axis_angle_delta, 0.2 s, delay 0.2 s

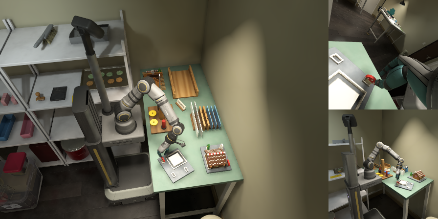R 274 -268 941, -4 -2 -100, -94 -35 4, 8, tips 12 25 105, 13 53 105, 6 37 59. Base. Camera 176 -985 2243, 10 64 -77, 99 -17 -1

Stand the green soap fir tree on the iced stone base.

position: 4.7 6.2 8.0; rotation: 0.06 0.06 1.00 21.0; gripper: 0.7; thumb: 0.0 0.1 0.0; index: 0.0 0.0 0.0; middle: 0.0 0.0 0.2
